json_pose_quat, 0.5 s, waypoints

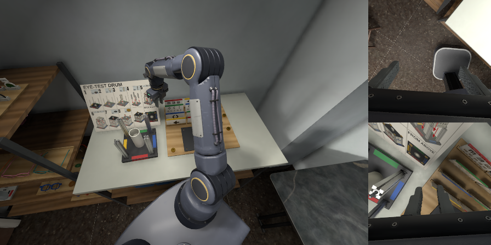R 551 -333 1040, 8 1 -100, 14 -99 0, 26. L 424 331 1173, 0 0 -100, 0 -100 0, 110. Base. Head -42 52. Camera 29 -50 1601, 45 -41 -79, -67 -74 0
{"right": {"position": [0.551, -0.333, 1.040], "rotation": [0.002, -0.997, -0.070, -0.042], "gripper": 0.026}, "left": {"position": [0.424, 0.331, 1.173], "rotation": [0.001, 1.000, 0.000, -0.001], "gripper": 0.110}, "base": [0.000, 0.000, 0.000], "head": [-0.736, 0.907]}

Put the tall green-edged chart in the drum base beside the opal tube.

{"right": {"position": [0.559, -0.438, 0.981], "rotation": [-0.002, -0.895, -0.445, -0.002]}, "left": {"position": [0.423, 0.331, 1.173], "rotation": [0.001, 1.000, 0.000, -0.002]}}
